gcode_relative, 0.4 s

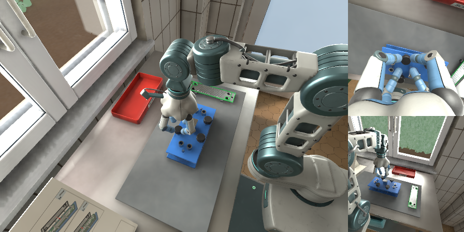R 529 66 1040, 0 0 -100, -46 -89 0, 35, tips 0 -27 158, 27 0 157, 0 27 157, -27 0 157. Base. Camera 380 379 1570, 27 -52 -81, -89 -45 -2

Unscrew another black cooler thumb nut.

G91 G1 X0.6 Y-0.1 Z-20.9 A0.0 B0.0 C0.0 S28.2
M100 (thumb) 0.0 4.8 0.8
M100 (index) -3.3 0.0 0.3
M100 (middle) 0.0 -4.6 0.6
M100 (ring) 3.7 0.0 0.0
